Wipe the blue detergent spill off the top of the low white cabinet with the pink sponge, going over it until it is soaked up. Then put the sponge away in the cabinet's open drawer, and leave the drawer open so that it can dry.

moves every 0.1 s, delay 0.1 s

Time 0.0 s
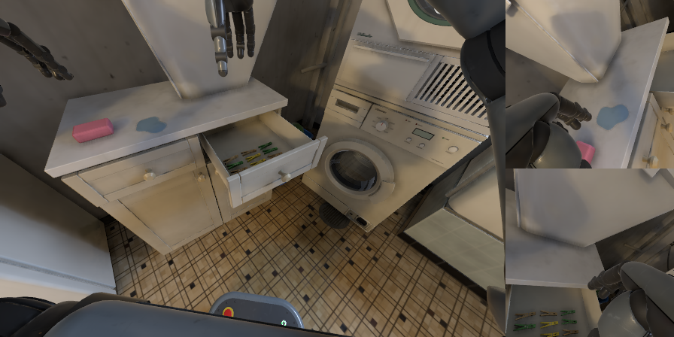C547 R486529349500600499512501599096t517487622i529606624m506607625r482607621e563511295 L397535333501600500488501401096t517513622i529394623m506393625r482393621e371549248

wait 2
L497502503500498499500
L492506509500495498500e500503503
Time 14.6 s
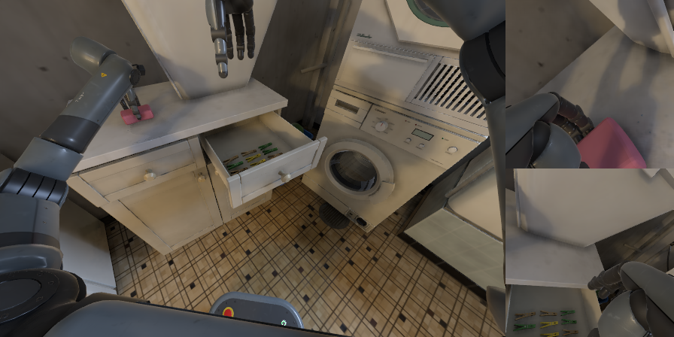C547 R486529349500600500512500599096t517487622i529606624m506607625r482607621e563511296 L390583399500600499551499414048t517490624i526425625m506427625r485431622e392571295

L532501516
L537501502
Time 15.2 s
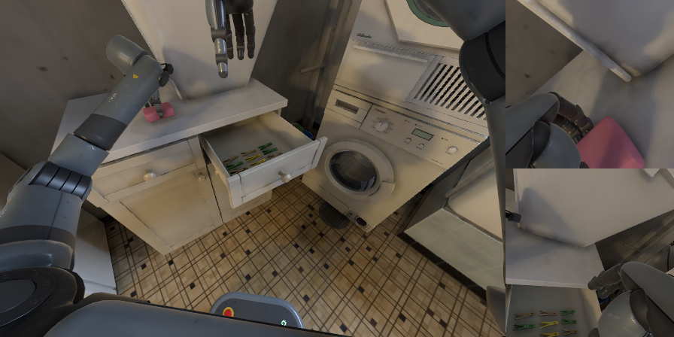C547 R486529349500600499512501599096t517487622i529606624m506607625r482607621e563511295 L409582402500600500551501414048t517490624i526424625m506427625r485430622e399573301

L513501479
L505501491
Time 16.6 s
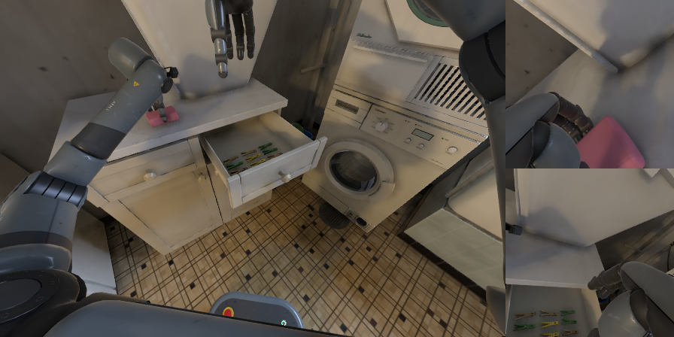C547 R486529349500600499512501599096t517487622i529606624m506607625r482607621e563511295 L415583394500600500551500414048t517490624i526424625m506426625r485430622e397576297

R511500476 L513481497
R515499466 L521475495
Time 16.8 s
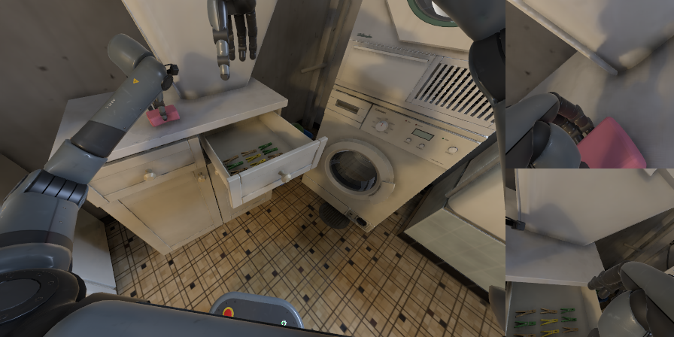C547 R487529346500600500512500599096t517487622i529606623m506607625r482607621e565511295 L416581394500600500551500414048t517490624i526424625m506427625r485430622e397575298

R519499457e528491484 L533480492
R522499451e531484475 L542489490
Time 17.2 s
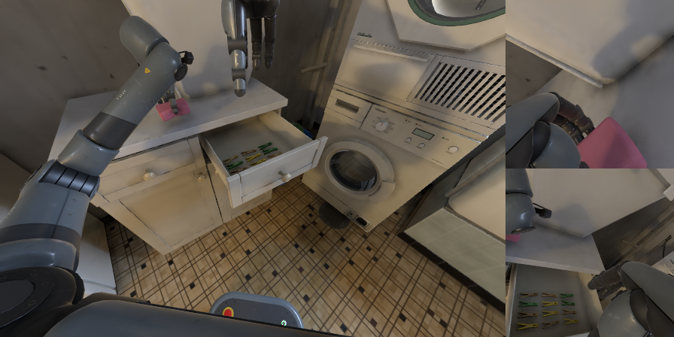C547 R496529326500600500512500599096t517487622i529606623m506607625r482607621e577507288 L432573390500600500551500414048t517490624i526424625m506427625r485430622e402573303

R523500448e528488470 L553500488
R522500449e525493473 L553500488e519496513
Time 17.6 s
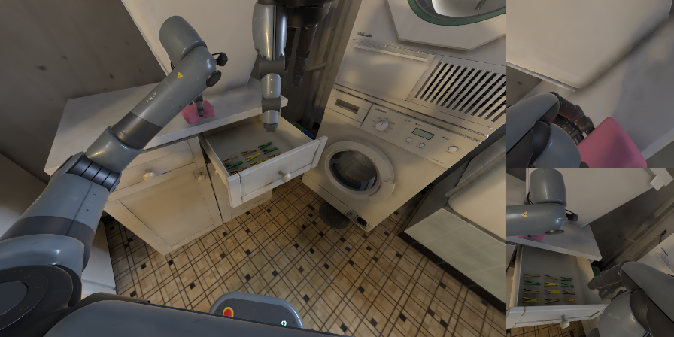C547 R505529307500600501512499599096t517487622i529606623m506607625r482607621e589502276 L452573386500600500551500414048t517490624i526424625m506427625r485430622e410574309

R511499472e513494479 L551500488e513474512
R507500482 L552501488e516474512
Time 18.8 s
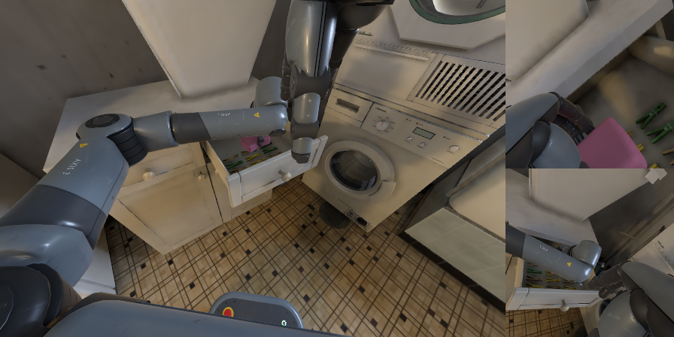C547 R510528294500600500512500599096t517487622i529606623m506607625r482607621e595500267 L500601379500600499551499414048t517490624i526424625m506427625r485430622e430557319

L504530503
L502522503
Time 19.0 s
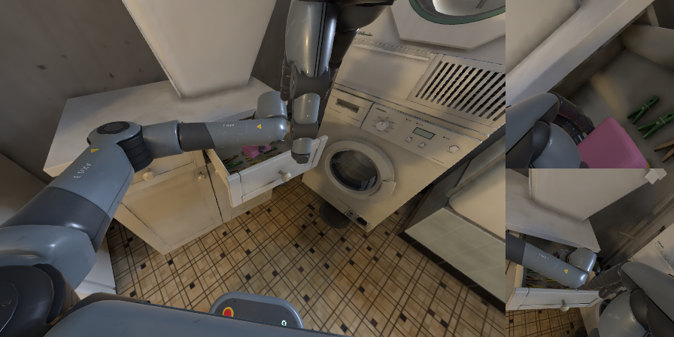C547 R510528294500600500512500599096t517487622i529606623m506607625r482607621e595500268 L502609380500600499551500414048t517490624i526424625m506427625r485430622e431561319

L501518502
L500516502
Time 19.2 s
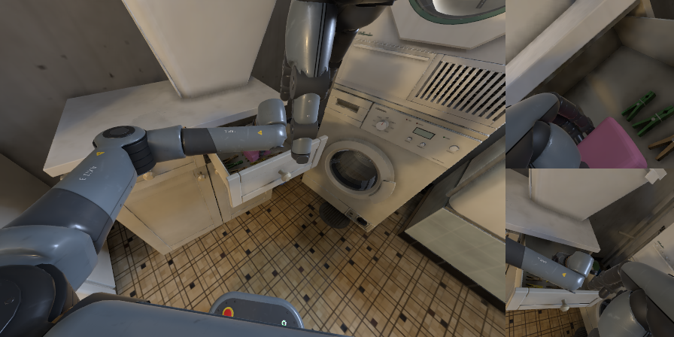C547 R510528294500600500512500599096t517487622i529606623m506607625r482607621e595500267 L502613381500600499550500414048t517490624i526424625m506427625r485430622e432564319

L500517501e501503499
L500517501
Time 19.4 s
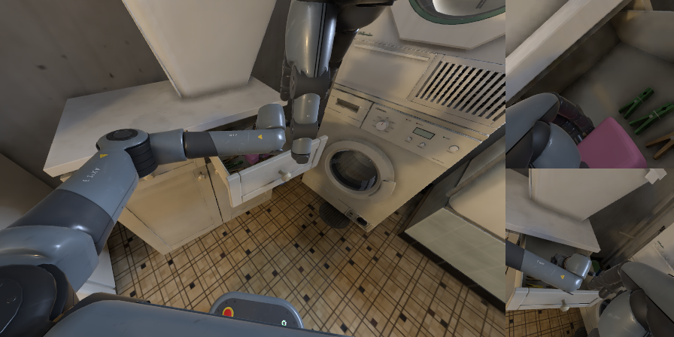C547 R510528294500600500512500599096t517487622i529606623m506607625r482607621e595501268 L502617382500600499551500414048t517490624i526424625m506427625r485430622e432565319

L499514501
L499512501
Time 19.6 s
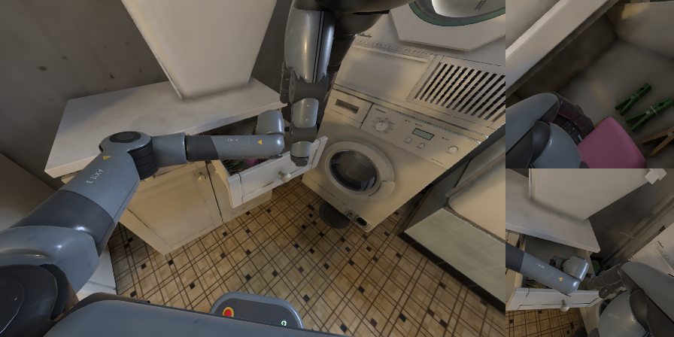C547 R510529294500600500512500599096t517487622i529606623m506607625r482607621e595501268 L502621382500600500551500414048t517490624i526424625m506427625r485430622e433567318

hold
L500502500
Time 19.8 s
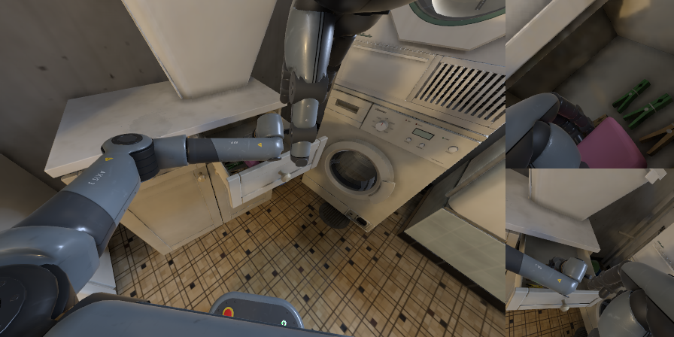C547 R510529294500600500512500599096t517487622i529606623m506607625r482607621e595501268 L502623382500600500551500414048t517490624i526424625m506427625r485430622e433568318

hold
hold
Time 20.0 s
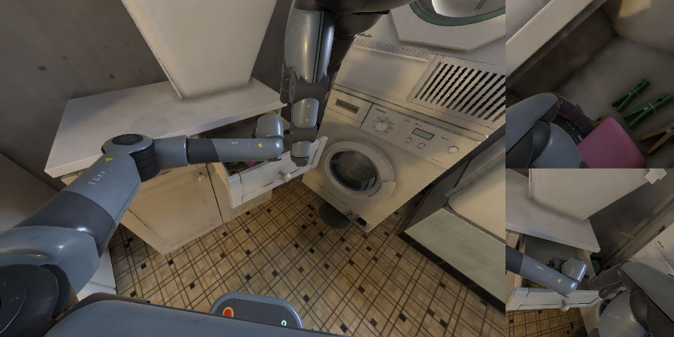C547 R510529294500600500512500599096t517487622i529606623m506607625r482607621e595501268 L502624382500600500551500414048t517490624i526424625m506427625r485430622e433568318

L500500499r500502499
Lt500498500i500497500m500496500r500496500
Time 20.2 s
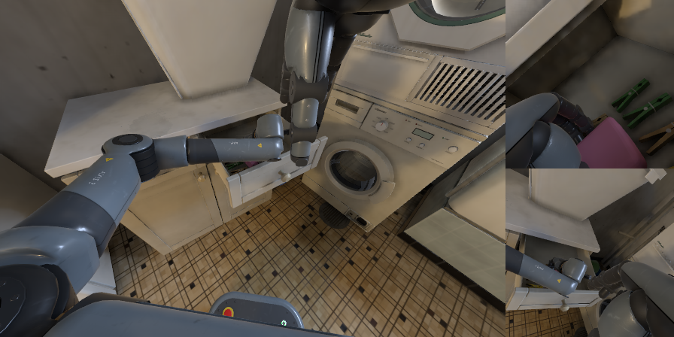C547 R510529294500600500512500599096t517487622i529606623m506607625r482607621e595501268 L502624382500600500551500414048t517490624i526424625m506427625r485430622e433568318

L501500498t500506500i501488500m500486500r499486501
Lt500510500i502483500m500480500r498479500
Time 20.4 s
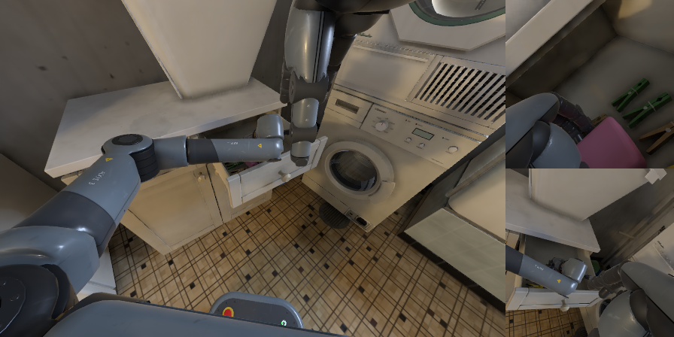C547 R510529294500600500512500599096t517487622i529606623m506607625r482607621e595501268 L502624382500600500551500414052t517491624i526422625m506424625r485427622e433568318

L501500499t500510499i501485499m500483499r498483499
L501499499i501492499m500491499r499487498
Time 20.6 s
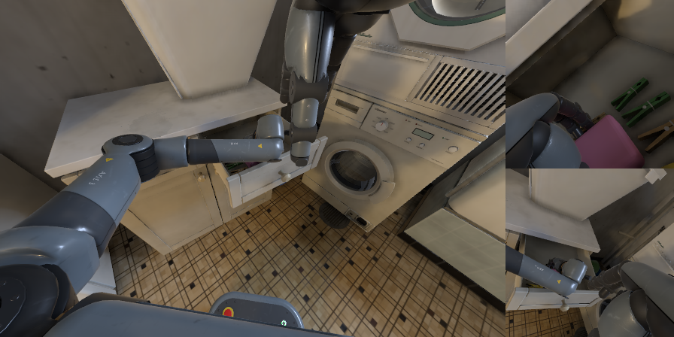C547 R510529294500600500512500599096t517487622i529606623m506607625r482607621e595501268 L502624381500600500551500414071t517497624i527410625m506410625r484413622e433568318

L501495499t500503500m500497500r499494499
L501489499
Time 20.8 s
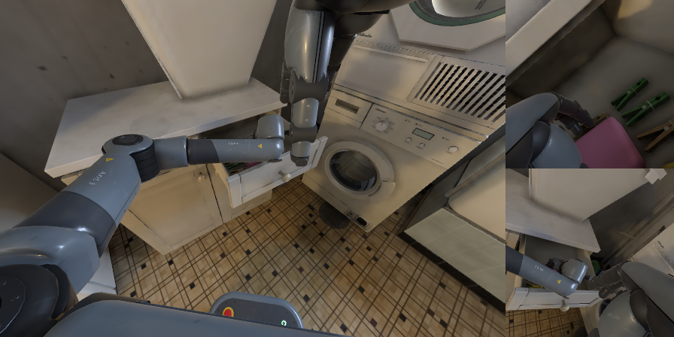C547 R510529294500600500512500599096t517487622i529606623m506607625r482607621e595501268 L502623381500600500551500414080t517502623i528405625m506405624r483406621e433568318

L500480498
L501472498t500499500
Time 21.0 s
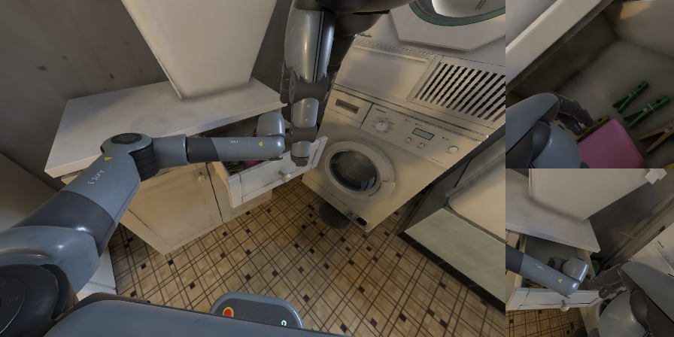C547 R510529294500600500512500599096t517487622i529606623m506607625r482607621e595501268 L502620381500600500551500414081t517502624i528405625m506404625r483405621e433568318

L502466497
R500500500 L503463495e501483503
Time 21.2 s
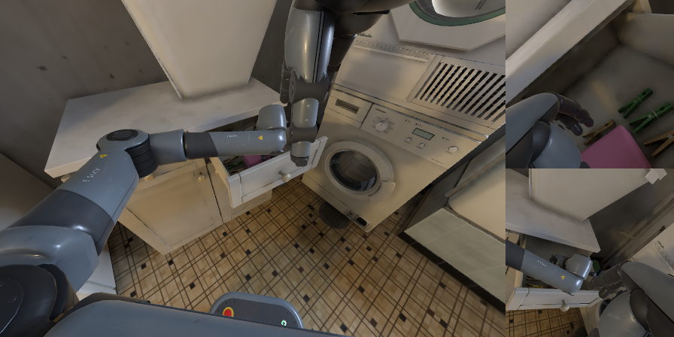C547 R510529294500600500512500599096t517487622i529606623m506607625r482607621e595501268 L503614380500600500551500414081t517502624i528405625m506404625r483405621e432566318

L504458493e501478503
L505453492
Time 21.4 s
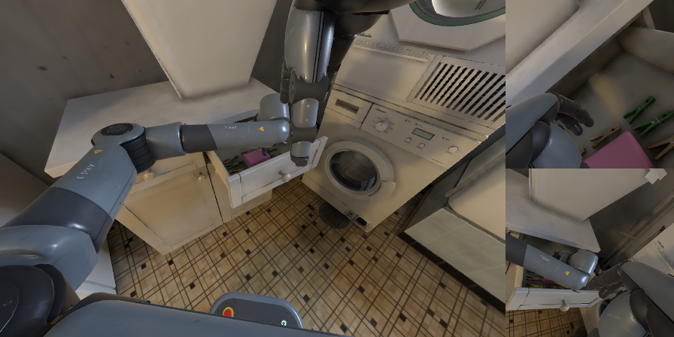C547 R510529294500600500512500599096t517487622i529606623m506607625r482607621e595501268 L503608380500600500551500414080t517501624i528405625m506404625r483405621e432562319

L506451491
Re500500501 L506452491e505468501
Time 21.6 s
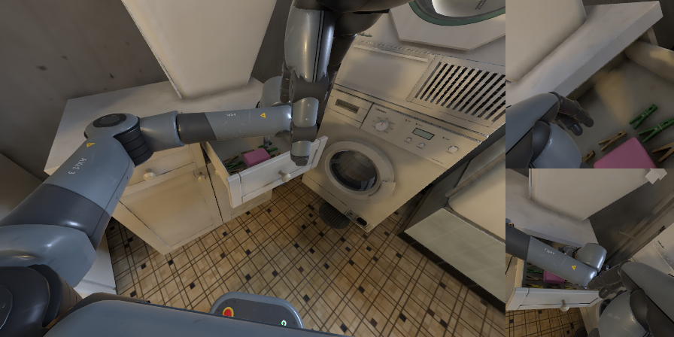C547 R510529294500600500512500599096t517487622i529606623m506607625r482607621e595501268 L504595377500600500551500414080t517501624i528405625m506404625r483405621e433557319

L505459492e505458500
L504466494e502459497
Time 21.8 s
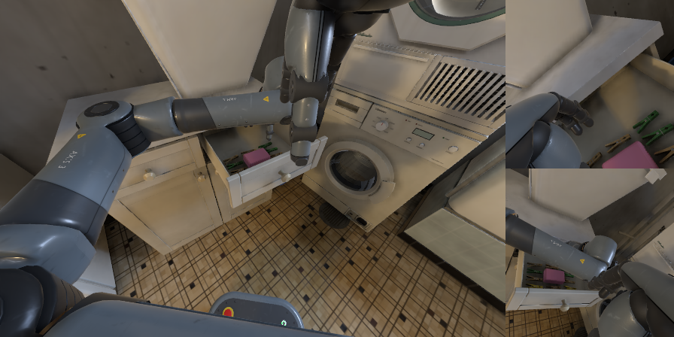C547 R510529294500600500512500599096t517487622i529606623m506607625r482607621e595501268 L506587376500600500551500414080t517501624i528405625m506404625r483405621e433551320

L503476496e503472497
L502485497e503484498
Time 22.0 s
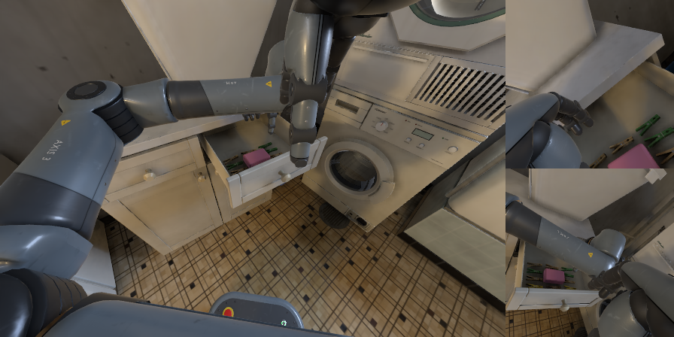C547 R510529294500600500512500599096t517487622i529606623m506607625r482607621e595501268 L507579374500600500551500414080t517501624i528405625m506404625r483405621e434542319

L500494499e501492499
L500498500
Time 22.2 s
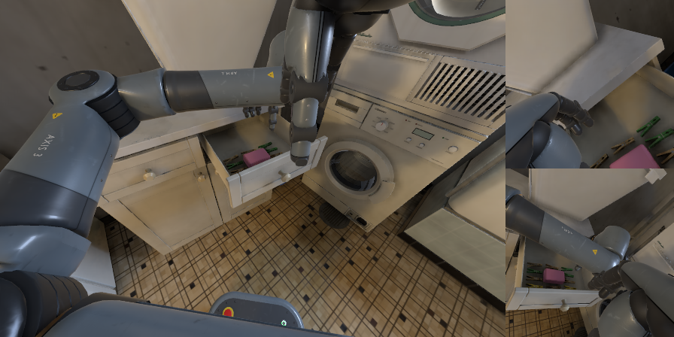C547 R510529294500600500512500599096t517487622i529606623m506607625r482607621e595501268 L507576374500600500551500414080t517501624i528405625m506404625r483405621e434539319

hold
hold
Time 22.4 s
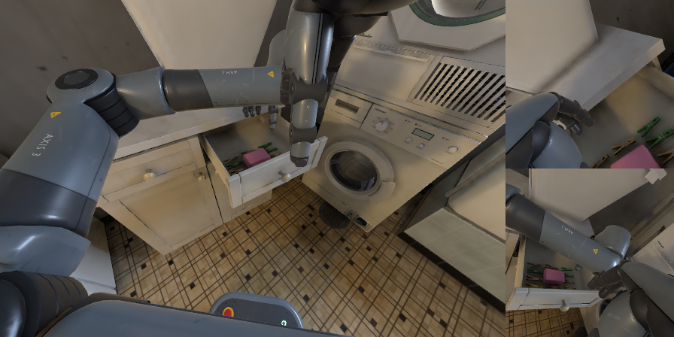C547 R510529294500600500512500599096t517487622i529606623m506607625r482607621e595501268 L507576374500600500551500414080t517501624i528405625m506404625r483405621e434538319

hold
hold
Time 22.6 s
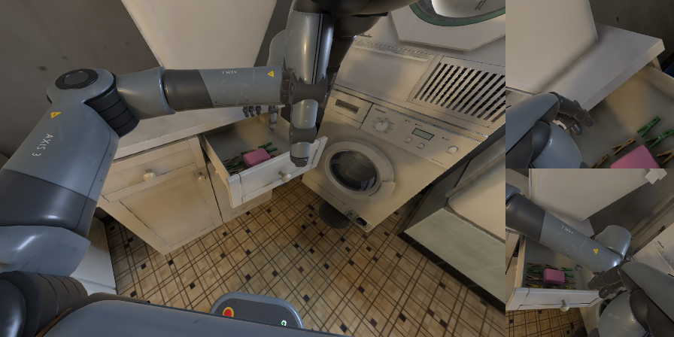C547 R510529294500600500512500599096t517487622i529606623m506607625r482607621e595501268 L507576374500600500551500414080t517501624i528405625m506404625r483405621e434538319

hold
hold
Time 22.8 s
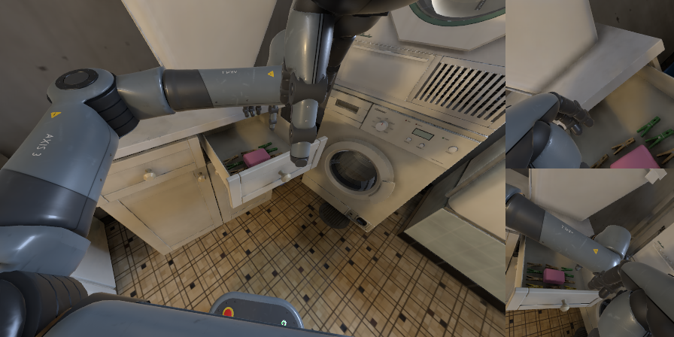C547 R510529294500600500512500599096t517487622i529606623m506607625r482607621e595501268 L507576374500600500551500414080t517501624i528405625m506404625r483405621e434538319

hold
hold
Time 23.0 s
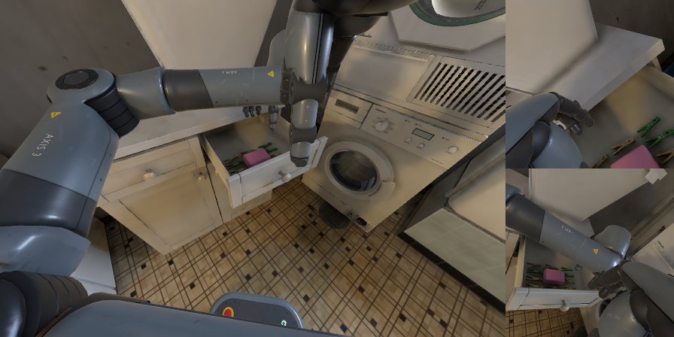C547 R510529294500600500512500599096t517487622i529606623m506607625r482607621e595501268 L507576374500600500551500414080t517501624i528405625m506404625r483405621e434538319

hold
hold
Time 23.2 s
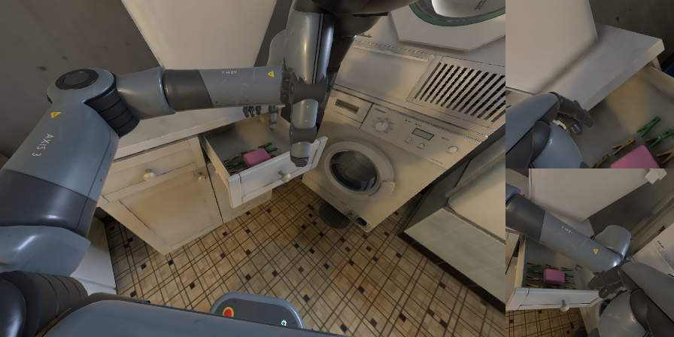C547 R510529294500600500512500599096t517487622i529606623m506607625r482607621e595501268 L507576374500600500551500414080t517501624i528405625m506404625r483405621e434538319

hold
hold
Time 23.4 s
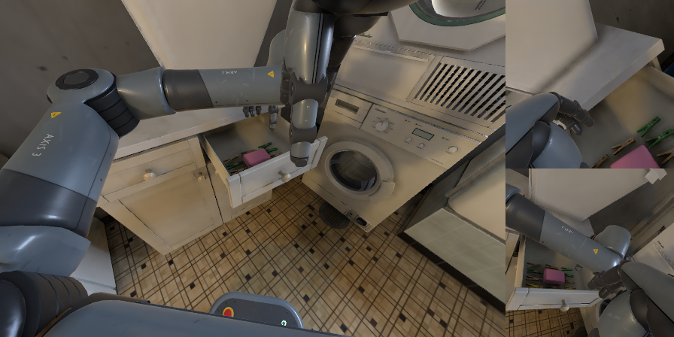C547 R510529294500600500512500599096t517487622i529606623m506607625r482607621e595501268 L507576374500600500551500414080t517501624i528405625m506404625r483405621e434538319

hold
hold
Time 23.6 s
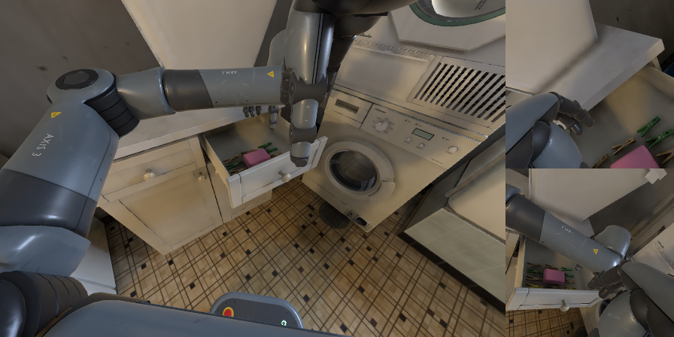C547 R510529294500600500512500599096t517487622i529606623m506607625r482607621e595501268 L507576374500600500551500414080t517501624i528405625m506404625r483405621e434538319

done
